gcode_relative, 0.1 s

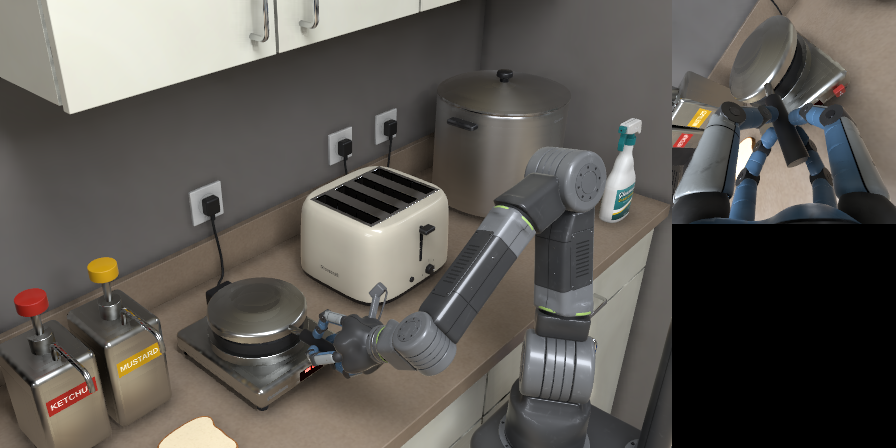R 279 -311 126, -1 -87 -50, 0 50 -87, 24, tips 0 -20 145, 17 2 143, 3 20 144, -20 0 145. Camera 978 410 942, -62 -61 -50, -70 72 -1

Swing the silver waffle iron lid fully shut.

G91 G1 X-0.1 Y0.2 Z-0.4 A0.0 B0.0 C0.0 S10.0
M100 (index) 2.2 0.3 1.5
M100 (middle) -0.6 2.5 1.9
